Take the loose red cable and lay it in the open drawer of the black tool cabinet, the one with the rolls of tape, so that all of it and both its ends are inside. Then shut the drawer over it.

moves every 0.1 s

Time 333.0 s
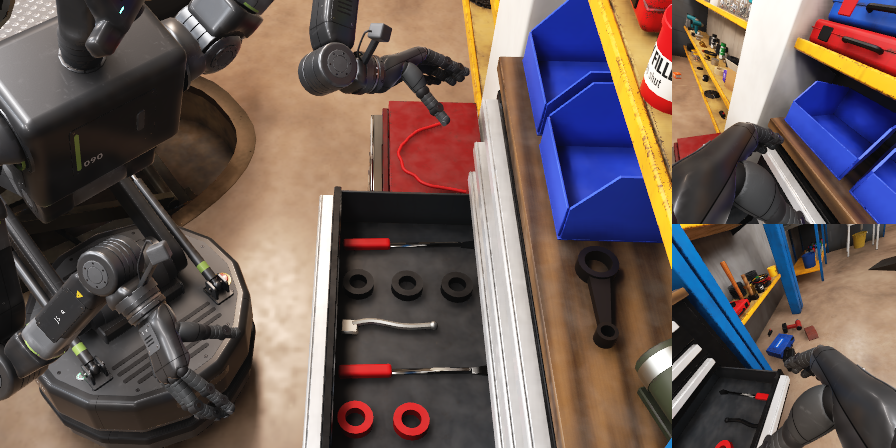C549 R463747397580560505498510401096t515488623i521606624m504606625r487607622l472604602e370773417 L547706501582551474467504406096t515512623i521394624m504394625r487393622l472396602e500647556

R500499501 L500500502
Lm500502500
Li498500500m500519499r500511501l500502501
L500499501i496500500m500544485r500542494l502524507
Li495500500m501555462r502563467l506554496
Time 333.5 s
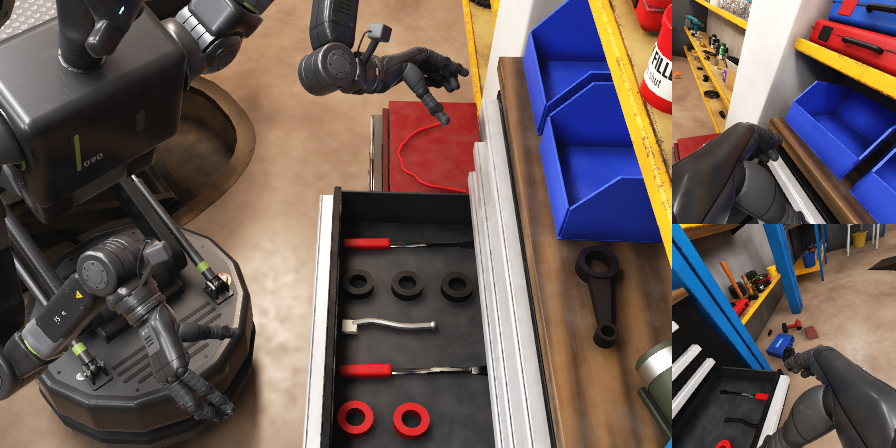C549 R463747397580560505498510401096t515488623i521606624m504606625r487607622l472604602e370773417 L547706501582551474467504406085t515512623i518395624m504429617r487424620l473411608e500647556

Lm502540457r503550448l507561468
Li498500500m502517470l505538455
Lm501504488l501510466
Lm500501494l500499484
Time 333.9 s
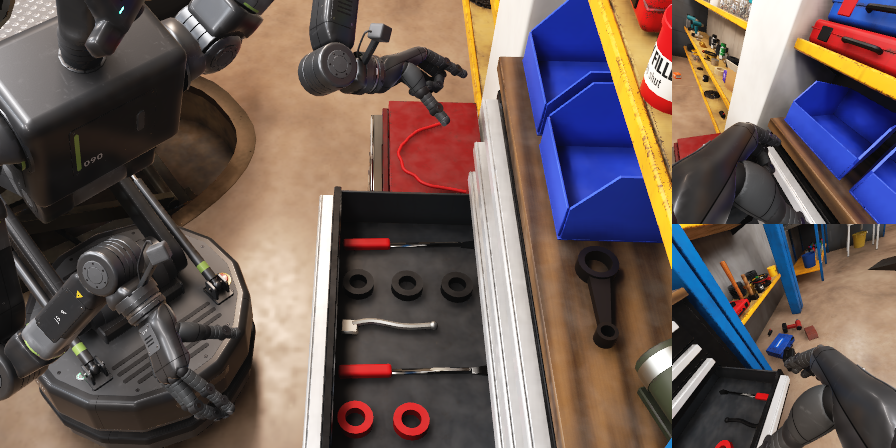C549 R463747397580560505498510401096t515488623i521606624m504606625r487607622l472604602e370773417 L547706500582551474467504406071t515512623i515395624m506456579r490460571l478462564e500647556

Li500501500m500500495r500499495
L499505501497498501500t500494501i500506501l501500497
L498512499494494504500t500489501i500511501
L497522496489489507500t500488501i500514498r500500499
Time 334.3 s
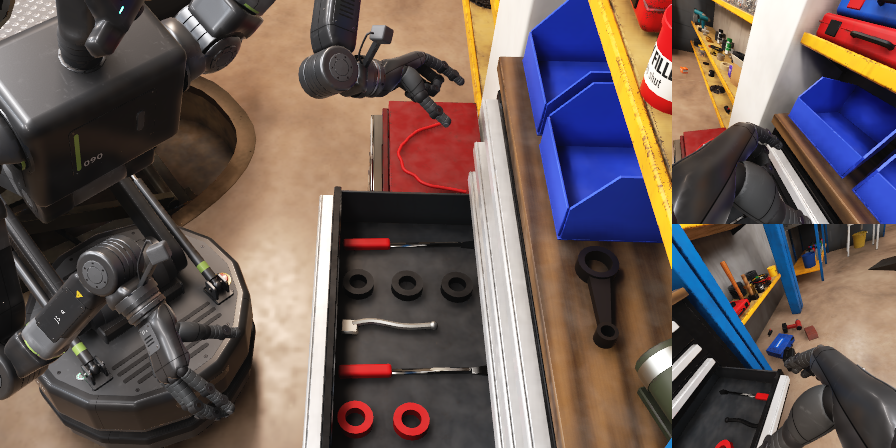C549 R463747397580560505498510401096t515488623i521606624m504606625r487607622l472604602e370773417 L547709500582552475472498404058t515504624i515404625m506456574r490459566l479461560e501647555

L496529493485485510500t500490499i500514492
L495535492481481513500t500490493i500514484
L494539491478478517500t500487486i501511486
L493542492476476520500t500489484i501510491
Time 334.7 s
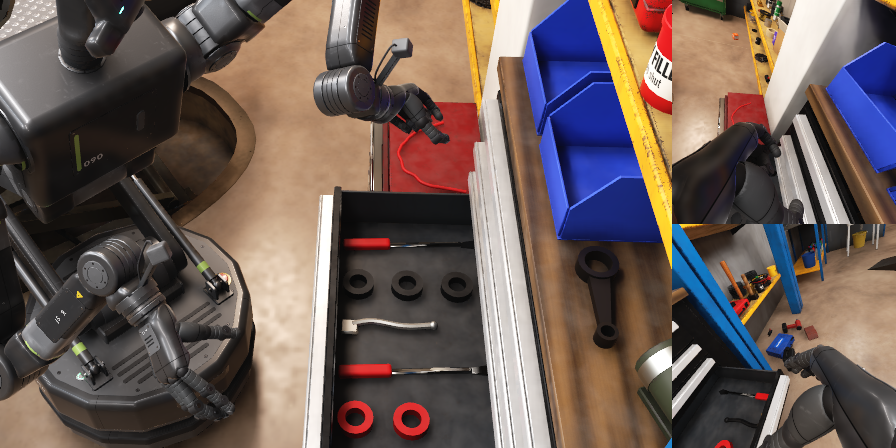C549 R463747397580560505498510401096t515488623i521606624m504606625r487607622l472604602e370773417 L544723497577561482500471404033t516488615i516423609m506456574r490460566l479461560e508653549

L493541493476477522500t501490489i501510498
L492541496475478523500t501489495i501510500
L493540497475480524500t501490498i500505500
L493539500474481524500t501491499i500502499
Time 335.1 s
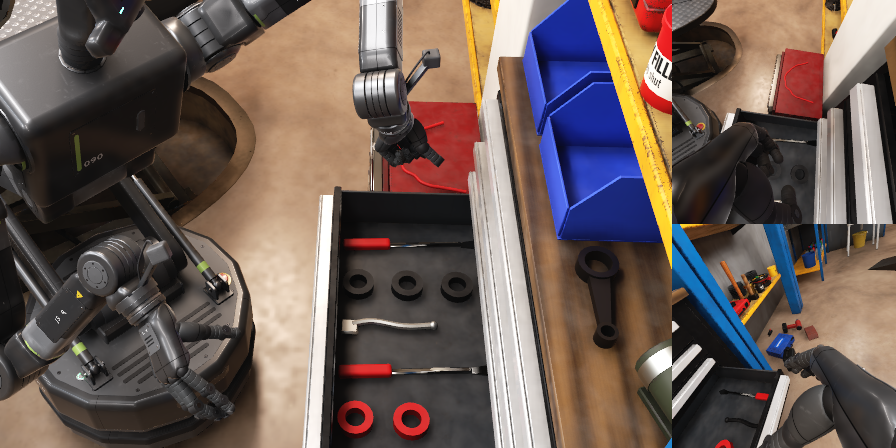C549 R463747397580560505498510401096t515488623i521606624m504606625r487607622l472604602e370773417 L541739494561576480538449423016t517476607i517433608m506456574r490460566l479461560e513663553

L494537502473483525500t500499499i501505498m500500499r500500499l500499499
L495536505472484525500t500504500i501503500m500501500r499500500
L496534507471485524500t501500500m500500501
L496533510471484522500t501497500i500500501m500500501l500500501
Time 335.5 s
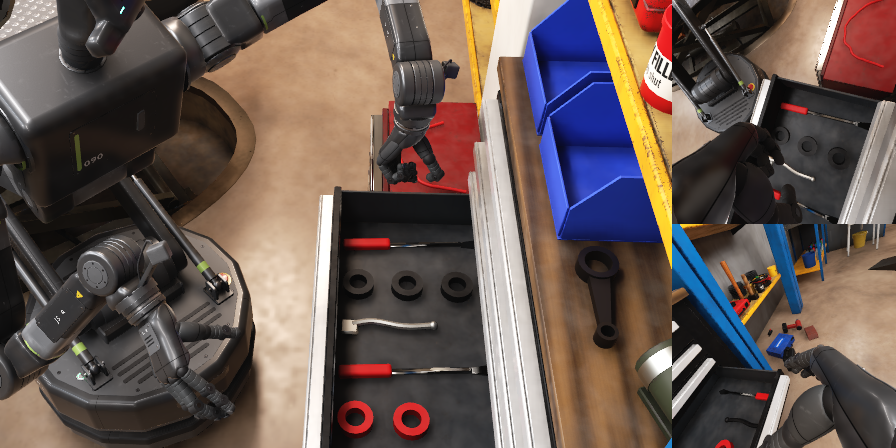C549 R463747397580560505498510401096t515488623i521606624m504606625r487607622l472604602e370773417 L538753495541582461570444456014t517475606i518435608m506457575r490460566l479460559e515680569

L496532513470484521500
L497530516470483520500t500498499i500503499m500500499r501500500
L497529519469482519500t500493497i501508496m500500497r501500497l500500498
L497527522470480518500t500499500i500501499m500499500r501500500l500500499e458568539
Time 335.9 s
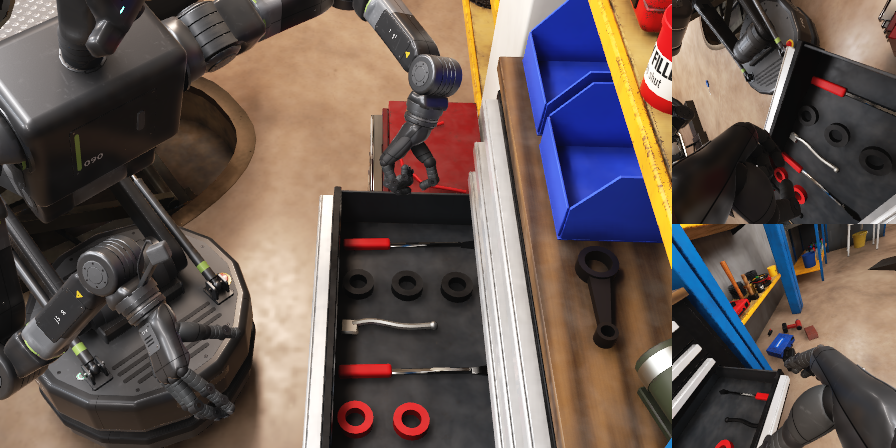C549 R463747397580560505498510401096t515488623i521606624m504606625r487607622l472604602e370773417 L537765500533572438589455496006t518469605i518440606m506457573r490460565l479461559e505706589

L497526525471478517500t500500501i500497501m500500501r500500501
L497524530473476517500i499495502l500500501
L497523533473475517500
L497521535474474517500
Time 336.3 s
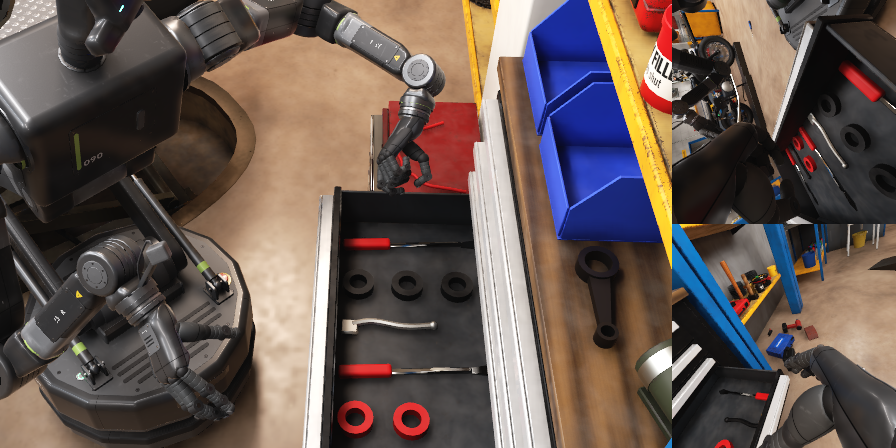C549 R462747397580560505498511401096t515488623i521606624m504606625r487607622l472604602e370773417 L536773510540555427591482537010t518471606i518436607m506457574r490460566l478461559e484731600

L498520536476473516500
L498519538477471516500
L498518540478470515500
L497517541479469514500
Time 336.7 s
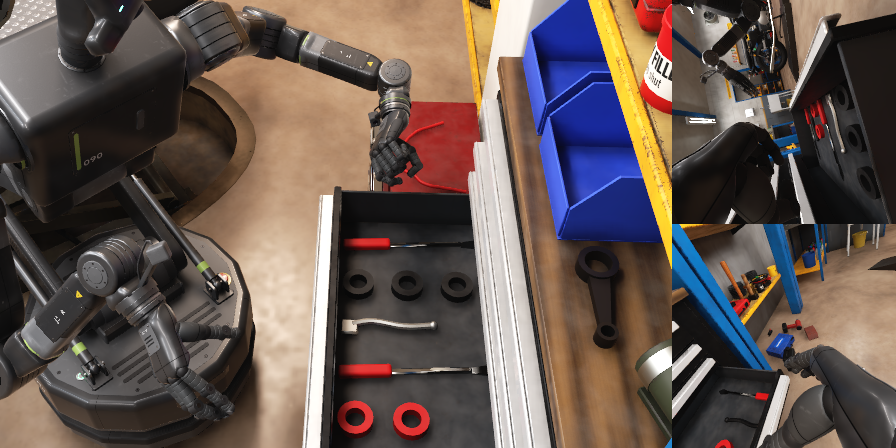C549 R463747397580560505498510401096t515488623i521606624m504606625r487607622l472604602e370773417 L536780525558543431570516569010t518471606i518435607m506457574r490460566l478461559e459747601

L498516541480469514500
L497517541481468514500
L498518541482467513500
L498519540484466513500
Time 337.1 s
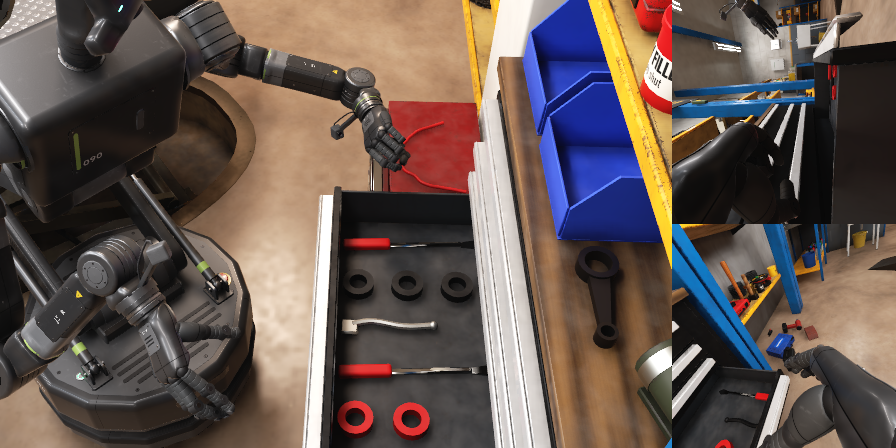C549 R463747397580560505498510401096t515488623i521606624m504606625r487607622l472604602e370772417 L536786541576540450531545584010t518471606i518435607m506457574r490460566l478461559e438756596

L498520539484465514500
L499521538485465514500
L499522537486465515500
L500522535488465515500
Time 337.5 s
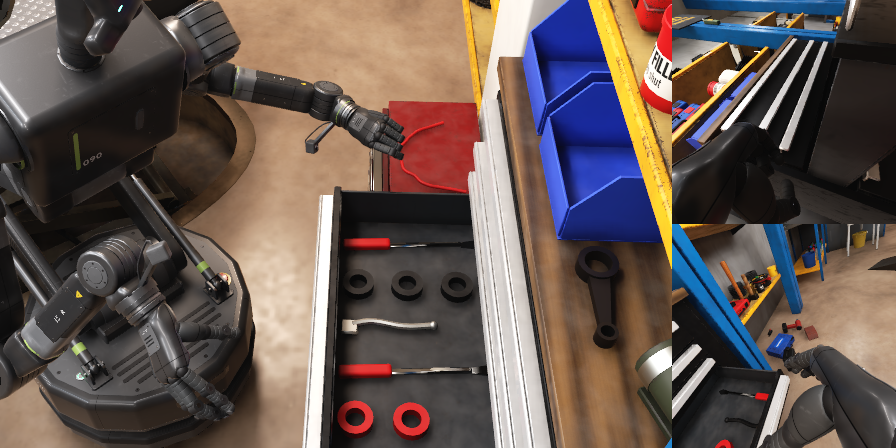C549 R463747397580560505498510401096t515488623i521606624m504606625r487607622l472604602e370772417 L536794557584550479483562576010t518471606i518435607m506457574r490460566l478461559e422761587

L500522534488465516500
L501523534488466517500
L501523534487466518500
L502523535487467519500
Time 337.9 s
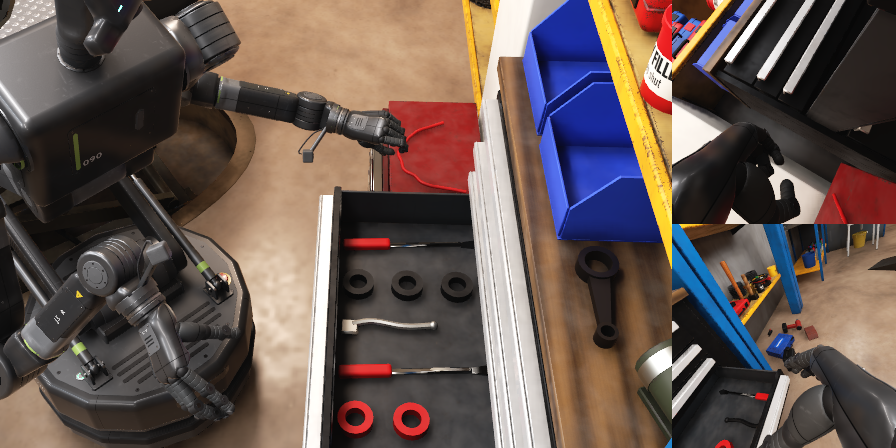C549 R463747397580560505498510401096t515488623i521606624m504606625r487607622l472604602e370772417 L536804571574567506439563548010t518471606i518435607m506457574r490460566l478461559e413762581

L502522535487468520500
L503523537487469522500
L503524536486471523500
L502524536485475523500
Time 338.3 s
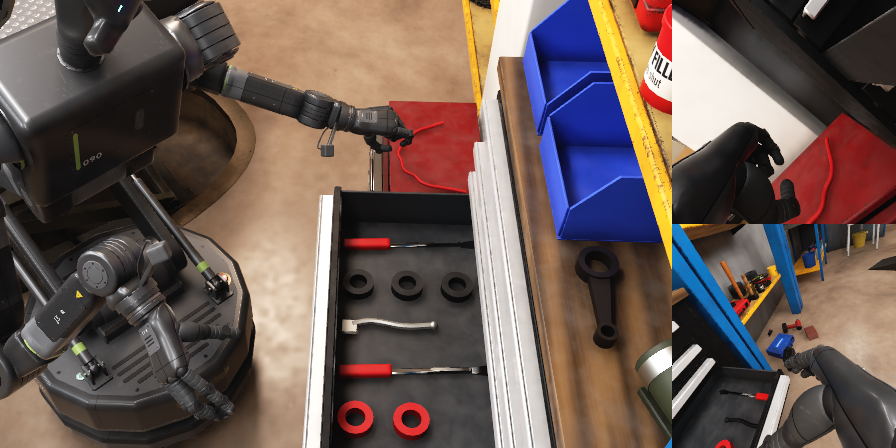C549 R463747397580560505498510401096t515488623i521606624m504606625r487607622l472604602e370772417 L536814585547587516412546507010t518471606i518435607m506457574r490460566l478461559e418758589

L502522532486480522500
L502518527488485519500
L502514520490489516500
L501508513493494510500
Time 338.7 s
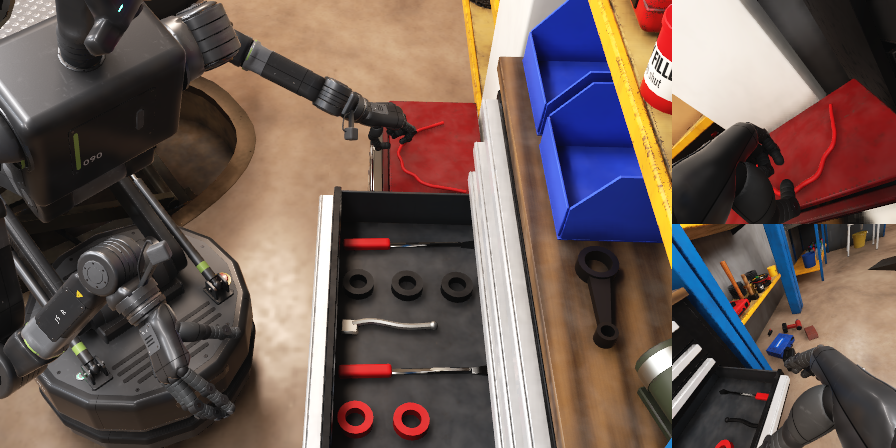C549 R463747397580560505498510401096t515488623i521606624m504606625r487607622l472604602e370772417 L535821594522597508404523483010t518471606i518435607m506457574r490460566l478461559e431747602

L500503506
hold
L500500501500500500500
hold
L502502502500500501500
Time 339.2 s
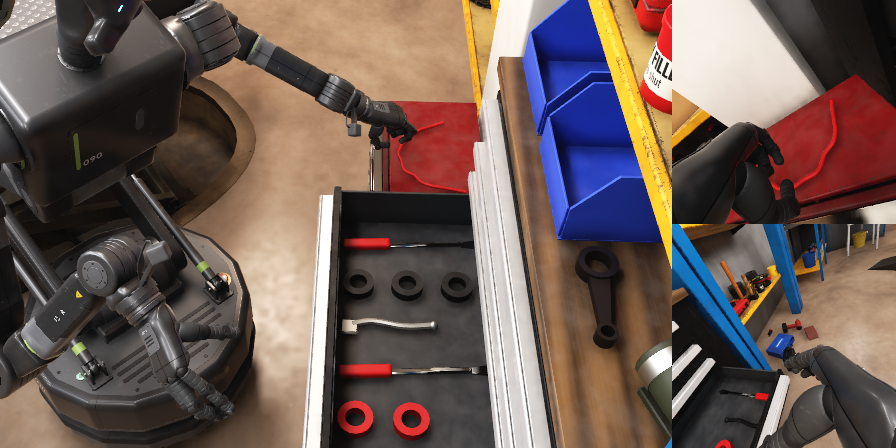C549 R463747397580560505498510401096t515488623i521606624m504606625r487607622l472604602e370773417 L535821595520598506404521482010t518471606i518435607m506457574r490460566l478461559e433744604

L505509504498500505500
L508518507497499509500
L511526510496499513500
L512529511496498513500e553481509
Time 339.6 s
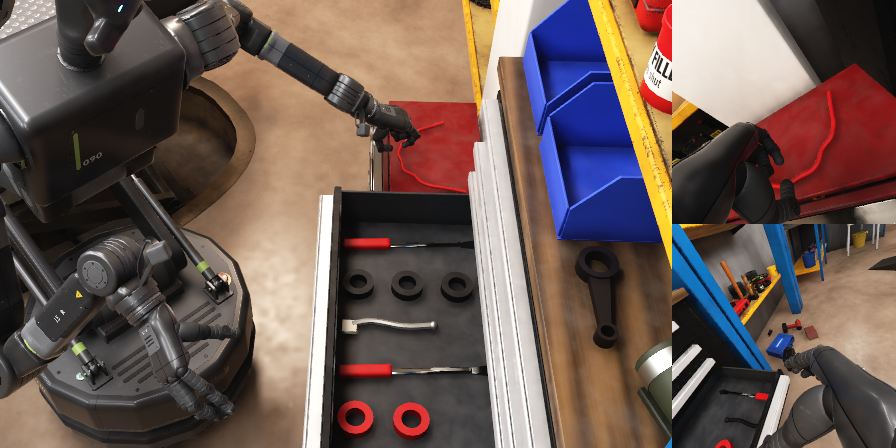C549 R463747397580560505498510401096t515488623i521606624m504606625r487607622l472604602e370772417 L537827597510599503402511481010t518471606i518435607m506457574r490460566l478461559e443741606

L511526509497499510500e545489503
L506523506498499506500
L502519502
L500515501499500501500
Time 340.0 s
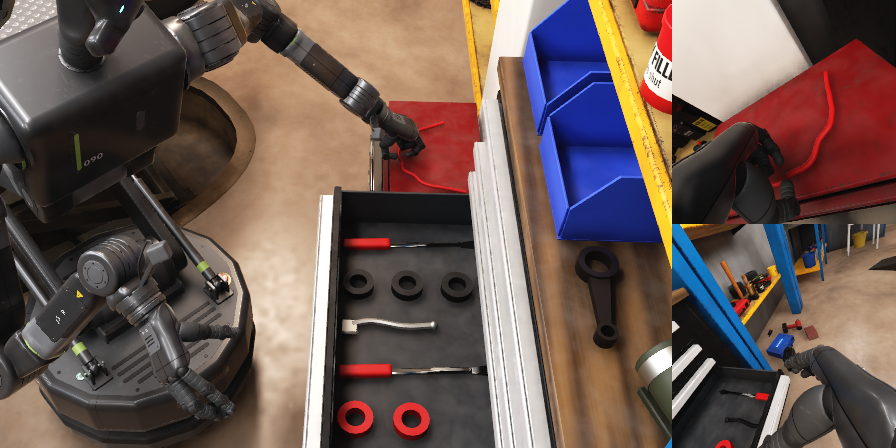C549 R463747397580560505498510401096t515488623i521606624m504606625r487607622l472604602e370773417 L540837599500600500402500479010t518471606i518435607m506457574r490460566l478461559e456739607

L500509500
hold
hold
Lt500497500i500503500
Lt500495500i501505500
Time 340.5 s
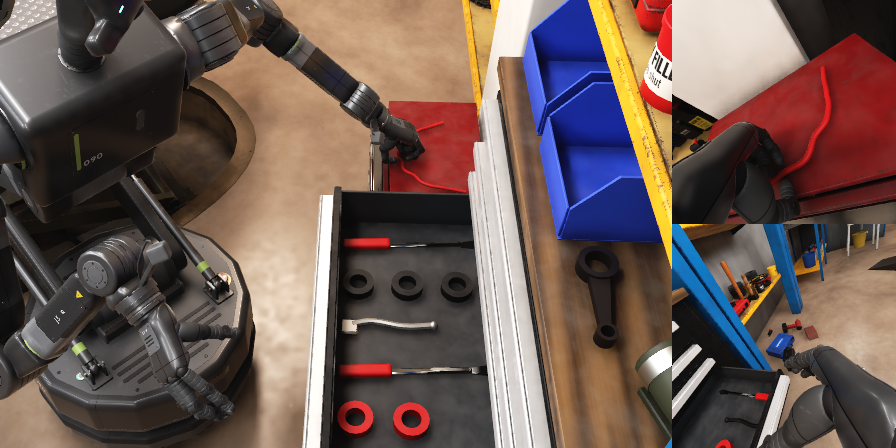C549 R463747397580560505498510401096t515488623i521606624m504606625r487607622l472604602e370773417 L540839599500600500402500479010t518471606i518436608m506457574r490460566l478461559e456741606

hold
Li501505500
Lt500498500i500505500
Li500505500
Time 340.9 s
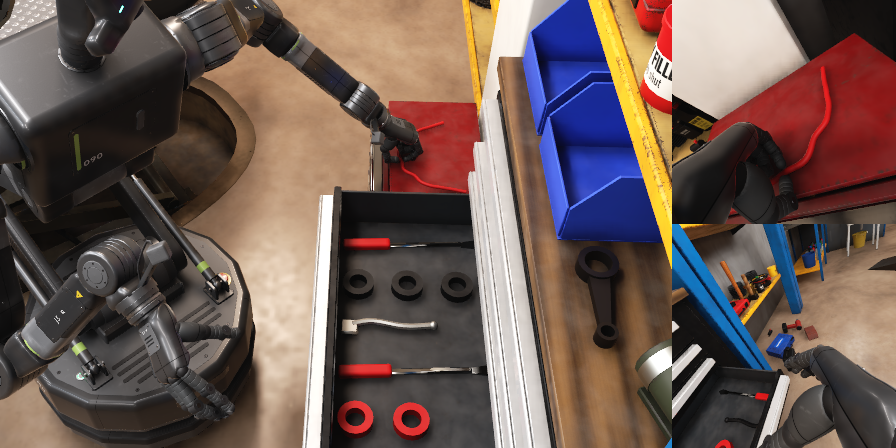C549 R463747397580560505498510401096t515488623i521606624m504606625r487607622l472604602e370773417 L540839599500600500402500479001t518466606i519442608m506457574r490460566l478461559e456741606

Lt500498500i500505500
Lt500497500i501505500
Li501505500
Lt500496500i500501500
Lt500499498i500503498
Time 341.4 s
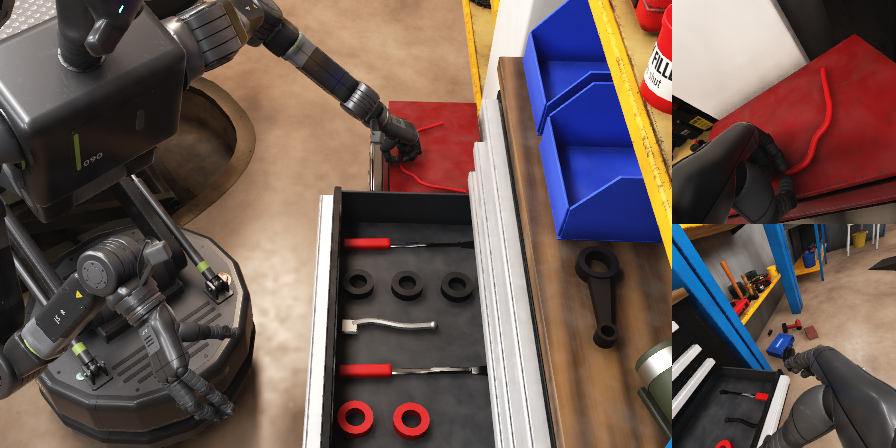C549 R463747397580560505498510401096t515488623i521606624m504606625r487607622l472604602e370773417 L540838599500600500402500479000t518464607i519445609m506457574r490460566l478461559e456740606

Lt500496497i501506497m500500498r500500498l501500499
Lt501493496i502508496m500500497r500500497l501500497
L500501501i502508496m500500497
Lm500500497r500500497l501500497
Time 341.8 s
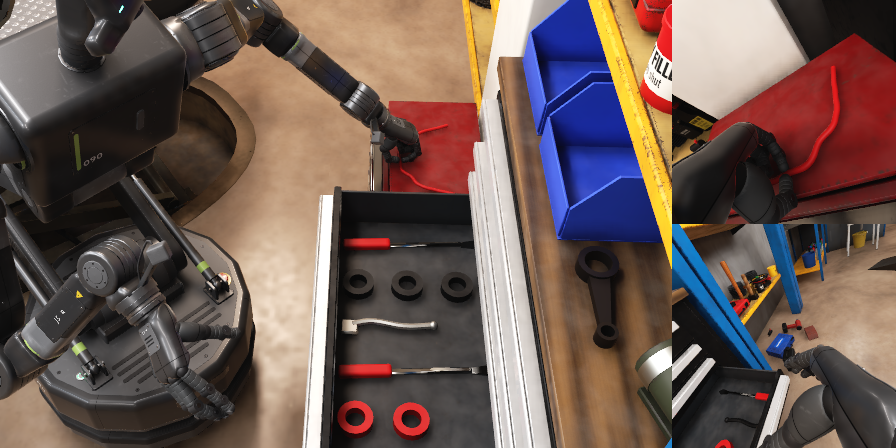C549 R463747397580560505498510401096t515488623i521606624m504606625r487607622l472604602e370773417 L540839599500600500402500479000t518465607i521447609m506457571r490460564l479461557e456741606

Lm500500497r500500497
Lm500500497r500500497l500500498
Lm500500497r500500497l500500498
Lm500500497r500500497l500500498
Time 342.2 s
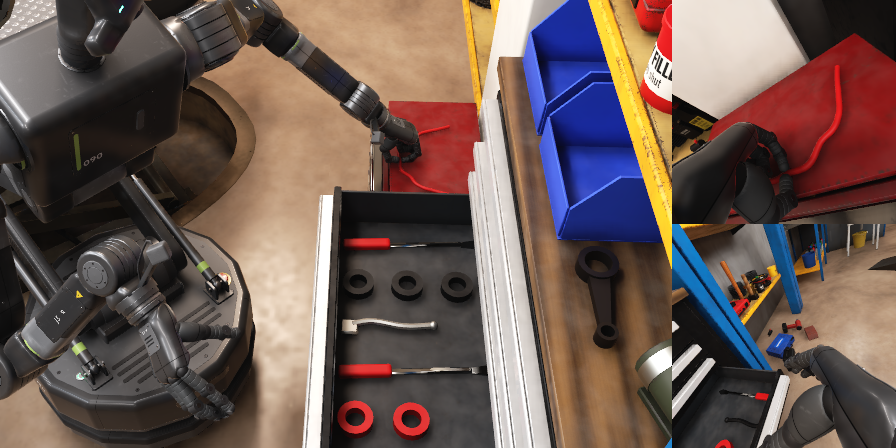C549 R463747397580560505498510401096t515488623i521606624m504606625r487607622l472604602e370773417 L540839599500600500402500479000t518465607i521447609m506457567r491460560l479460554e456741606

Lm500500497l500499498
L500494501m500500497r500499498l500499498
L500483501m500499498
L501468500500500497500m500499498r499499498l500499499
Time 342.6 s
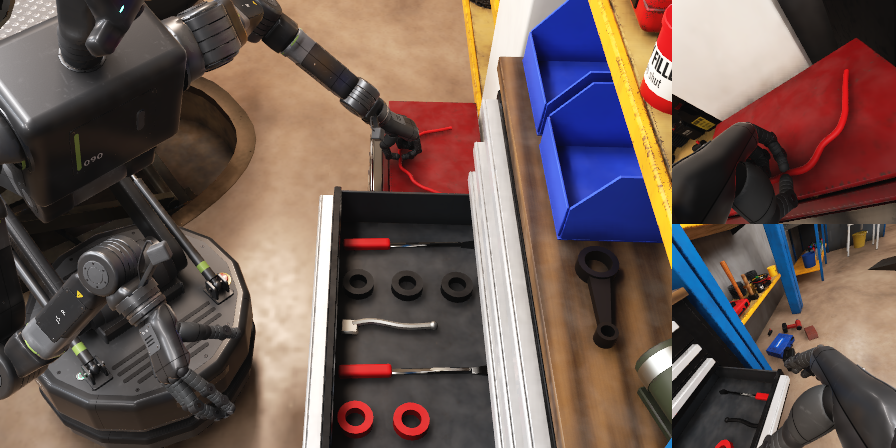C549 R463747397580560505498510401096t515488623i521606624m504606625r487607622l472604602e370773417 L540835599500600500402500479000t519465607i521447609m506456564r491459558l479459552e456739607

L502458497500501493500t500492496m500499499l500499499
L504450495501502487500m500499499r499499499
L505445494501503483500r500498499
L506442494501504480500
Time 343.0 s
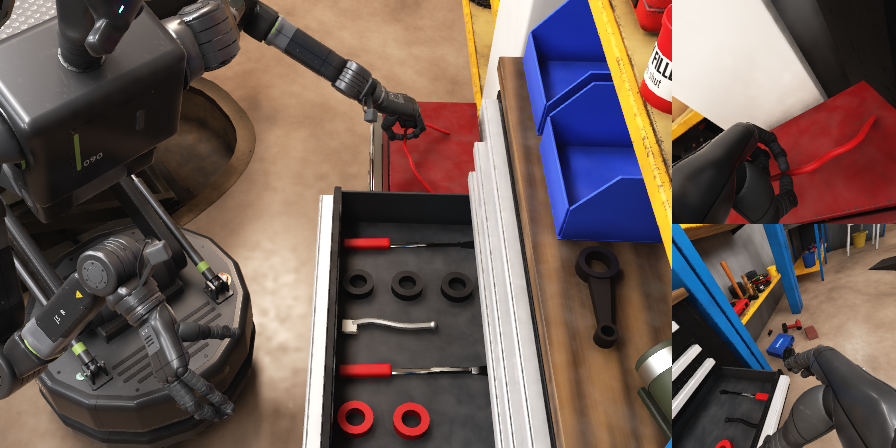C549 R463747397580560505498510401096t515488623i521606624m504606625r487607622l472604602e370773417 L542815597518598501403517482000t519465607i521447609m506455563r490458556l478458551e444735609

L506441494501504479500
L506442494501504479500
L507442493500504479500
L507442493500504478500e473511489
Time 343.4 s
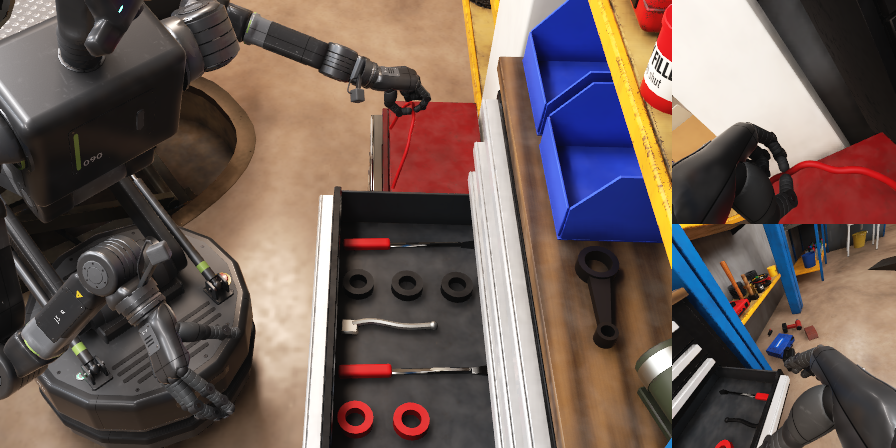C549 R463747397580560505498510401096t515488623i521606624m504606625r487607622l472604602e370773417 L545792594543590500411543487000t519464607i521447609m506455563r490457556l478458551e430738607

L507443493500504478500
L507443493501504479500
L507444493501504479500
L506451494501503481500
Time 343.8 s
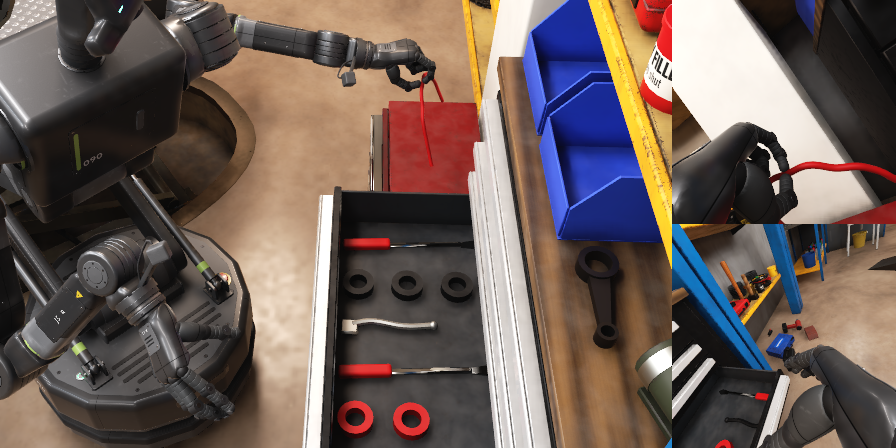C549 R463747397580560505498510401096t515488623i521606624m504606625r487607622l472604602e370773417 L549770591566575499425566492000t519464607i521447609m506455563r490457556l478458551e422742603

L505462496500502485500
L504476498500501491500
L502488499499501495500
hold
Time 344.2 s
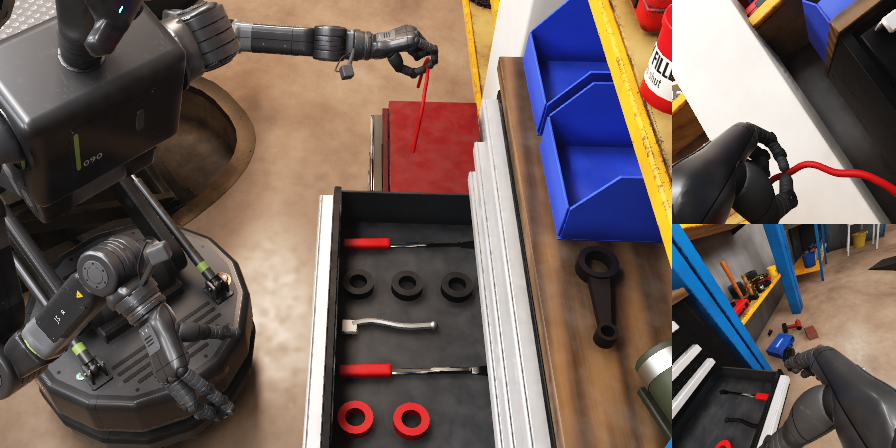C549 R463747397580560505498510401096t515488623i521606624m504606625r487607622l472604602e370773417 L550761590574567498433574493000t519464607i521447609m506455563r490457556l478458551e421746600

hold
L500501502500500500500
hold
hold
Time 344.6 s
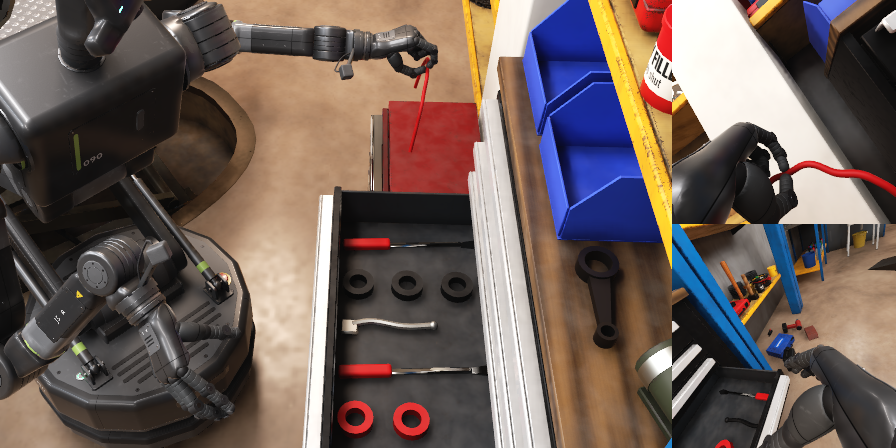C549 R463747397580560505498510401096t515488623i521606624m504606625r487607622l472604602e370773417 L550761590574567497433574493000t519464607i521447609m506455563r490457556l478458551e421747599

L500501502
hold
hold
hold
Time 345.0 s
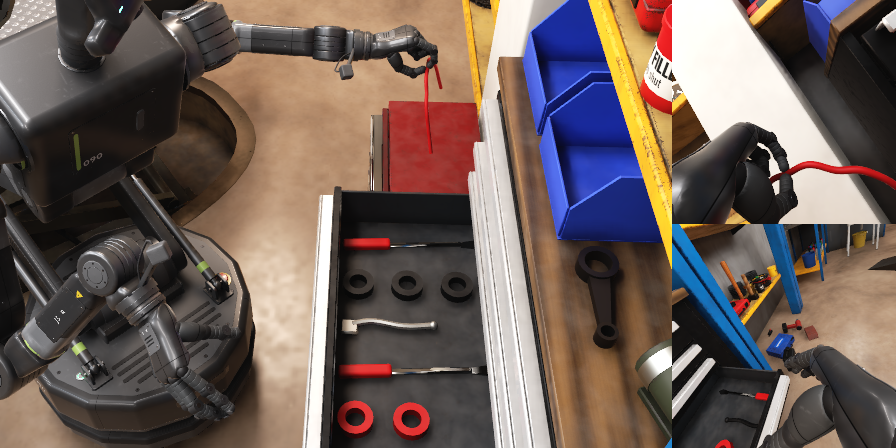C549 R463747397580560505498510401096t515488623i521606624m504606625r487607622l472604602e370773417 L550761590574567497433574493000t519464607i521447609m506455563r490457556l478458551e421747599

hold
hold
hold
hold
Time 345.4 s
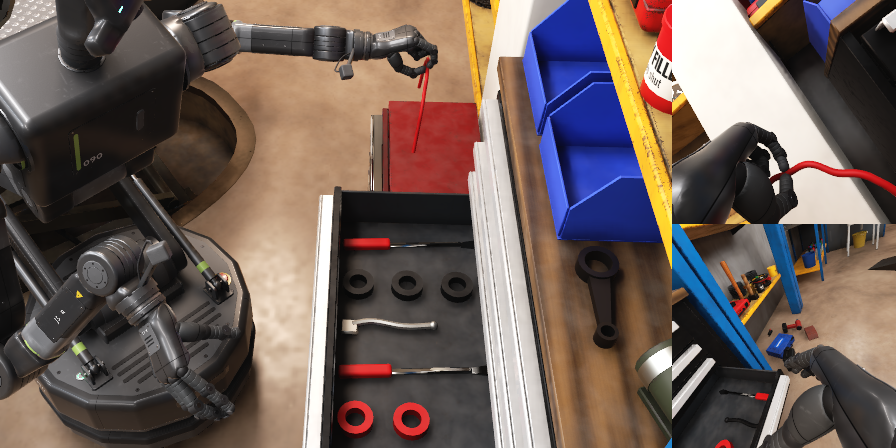C549 R463747397580560505498510401096t515488623i521606624m504606625r487607622l472604602e370773417 L550761590574567497433574493000t519464607i521447609m506455563r490457556l478458551e421747599

hold
hold
hold
hold
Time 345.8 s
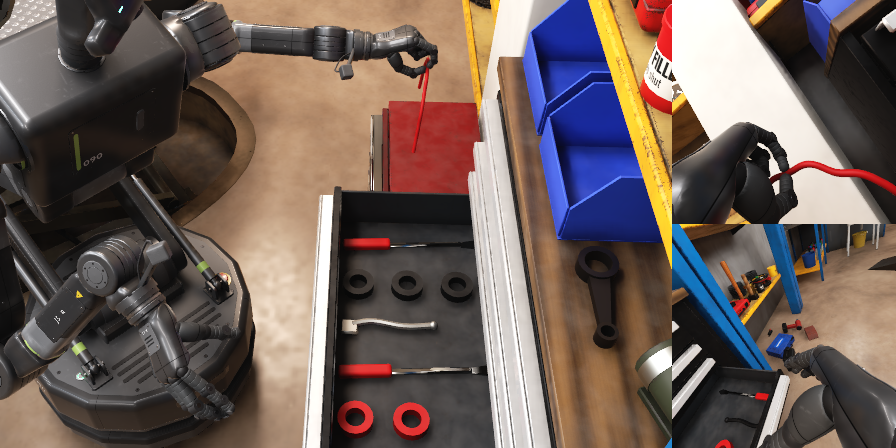C549 R463747397580560505498510401096t515488623i521606624m504606625r487607622l472604602e370773417 L550761590574567497433574493000t519464607i521447609m506455563r490457556l478458551e421747599

hold
hold
hold
hold
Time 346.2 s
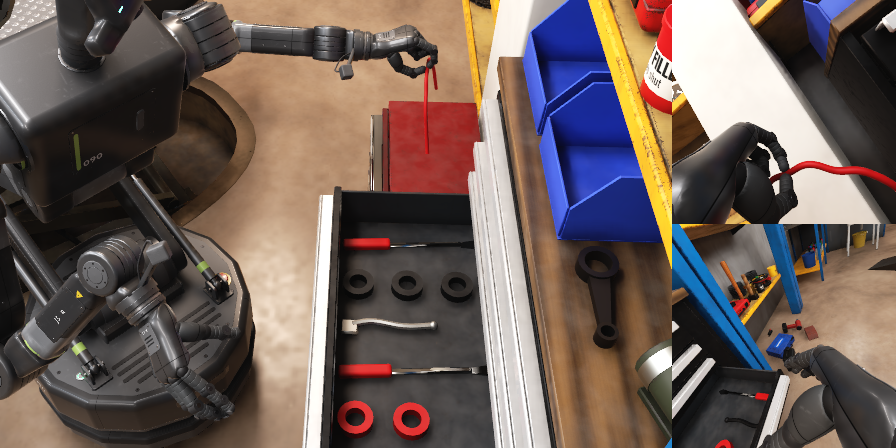C549 R463747397580560505498510401096t515488623i521606624m504606625r487607622l472604602e370773417 L550761590574567497433574493000t519464607i521447609m506455563r490457556l478458551e421747599

hold
hold
hold
hold
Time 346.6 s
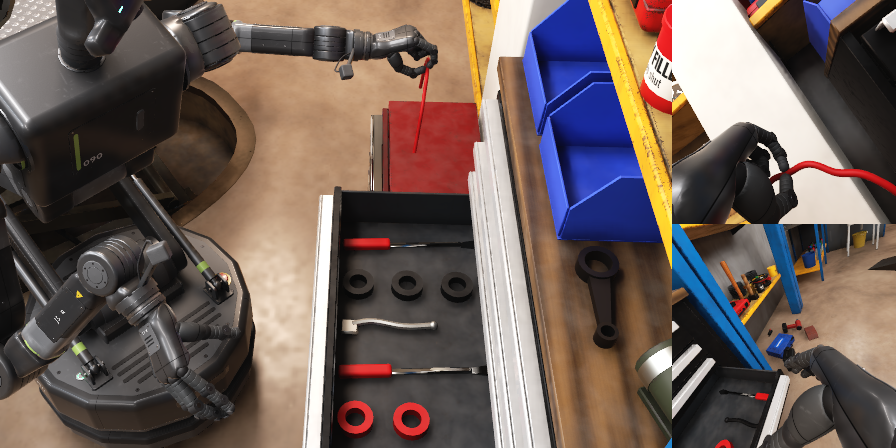C549 R463747397580560505498510401096t515488623i521606624m504606625r487607622l472604602e370773417 L550761590574567497433574493000t519464607i521447609m506455563r490457556l478458551e421747599

hold
hold
hold
hold
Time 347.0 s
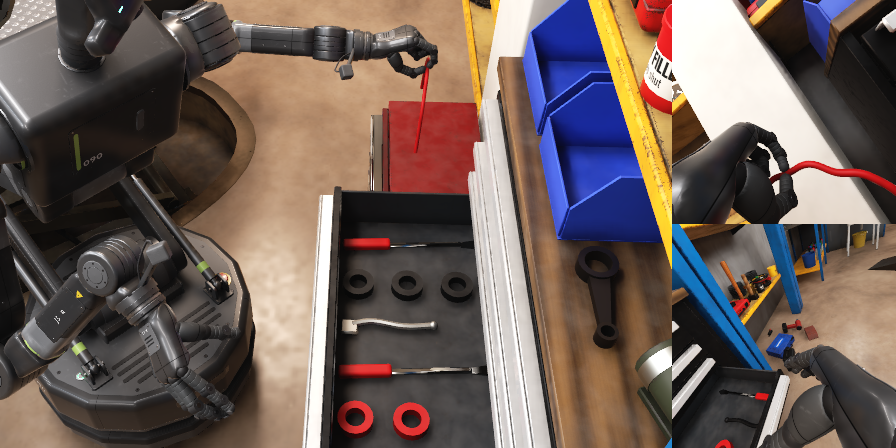C549 R463747397580560505498510401096t515488623i521606624m504606625r487607622l472604602e370773417 L550761590574567497433574493000t519464607i521447609m506455563r490457556l478458551e421747599

hold
hold
hold
hold
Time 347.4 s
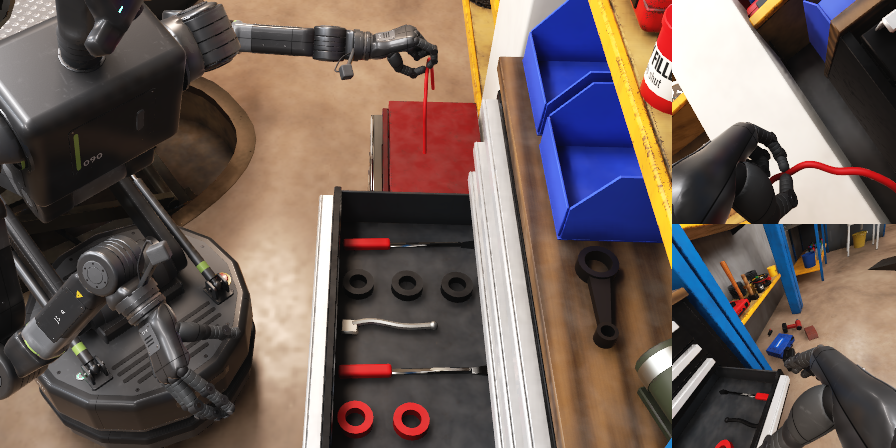C549 R463747397580560505498510401096t515488623i521606624m504606625r487607622l472604602e370773417 L550761590574567497433574493000t519464607i521447609m506455563r490457556l478458551e421747599

hold
hold
hold
hold
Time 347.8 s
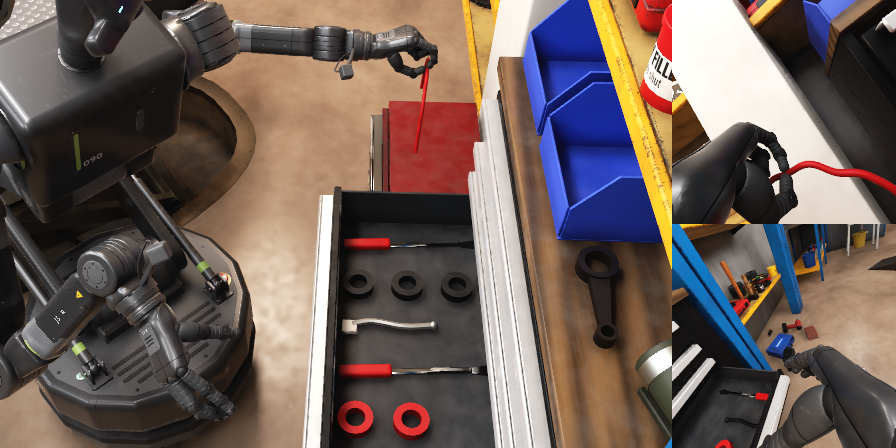C549 R463747397580560505498510401096t515488623i521606624m504606625r487607622l472604602e370773417 L550761590574567497433574493000t519464607i521447609m506455563r490457556l478458551e421747599

hold
hold
hold
hold
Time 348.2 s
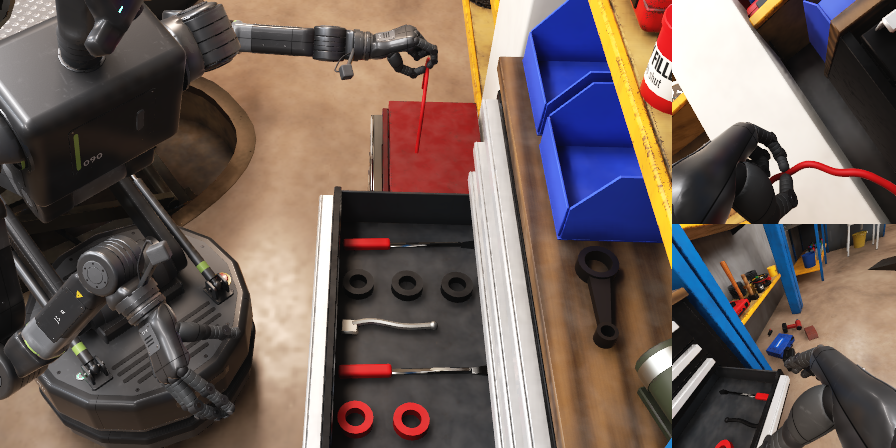C549 R463747397580560505498510401096t515488623i521606624m504606625r487607622l472604602e370773417 L550761590574567497433574493000t519464607i521447609m506455563r490457556l478458551e421747599

hold
hold
hold
hold
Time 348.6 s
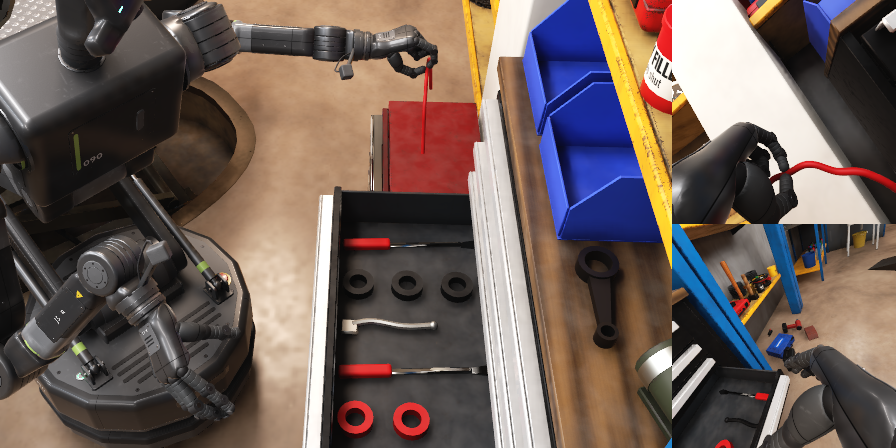C549 R463747397580560505498510401096t515488623i521606624m504606625r487607622l472604602e370773417 L550761590574567497433574493000t519464607i521447609m506455563r490457556l478458551e421747599

hold
hold
hold
hold
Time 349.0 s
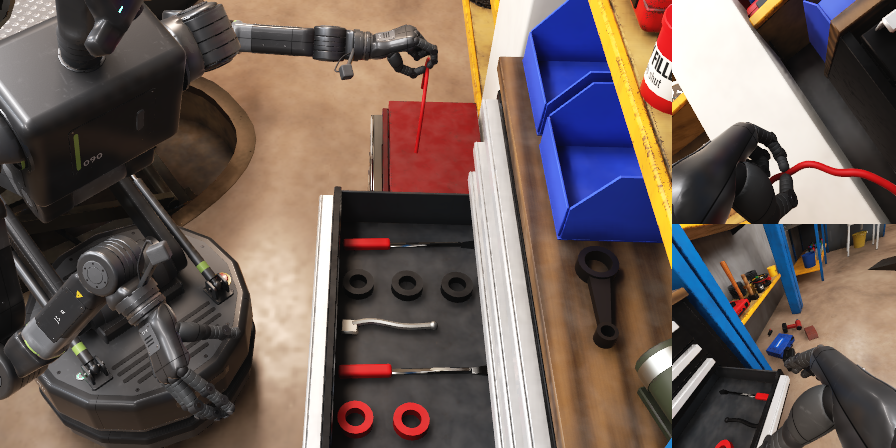C549 R463747397580560505498510401096t515488623i521606624m504606625r487607622l472604602e370773417 L550761590574567497433574493000t519464607i521447609m506455563r490457556l478458551e421747599

hold
hold
hold
hold
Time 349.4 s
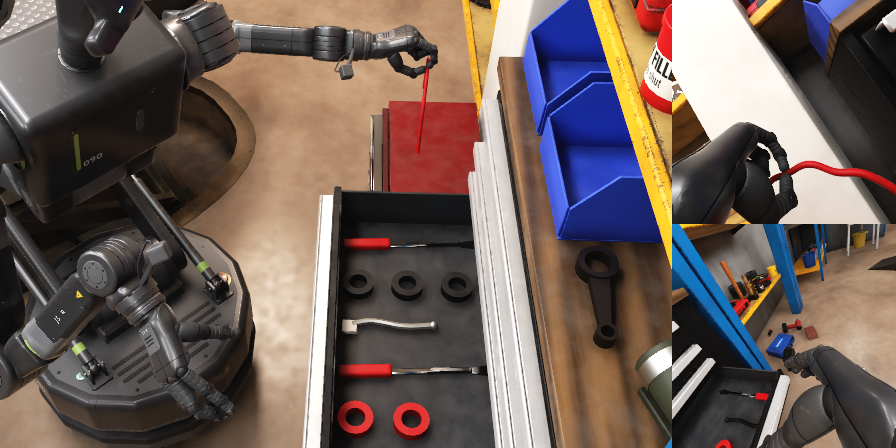C549 R463747397580560505498510401096t515488623i521606624m504606625r487607622l472604602e370773417 L550761590574567497433574493000t519464607i521447609m506455563r490457556l478458551e421747599

hold
hold
hold
hold
